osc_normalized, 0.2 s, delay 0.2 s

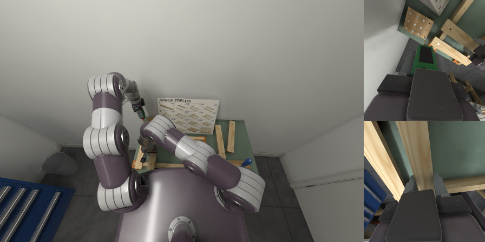R 315 199 62, 0 0 -100, -5 -100 0, 44. L 534 277 233, 0 1 -100, -96 -29 -1, 46. Base. Camera 14 3 905, 56 0 -83, 0 -100 0

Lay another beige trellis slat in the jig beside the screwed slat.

[0.002, 0.002, -0.002, 0.000, 0.000, 0.000, 0.27, -0.158, -0.164, 0.056, -0.006, 0.003, -0.007, 0.23, 0.000, 0.000, 0.000]
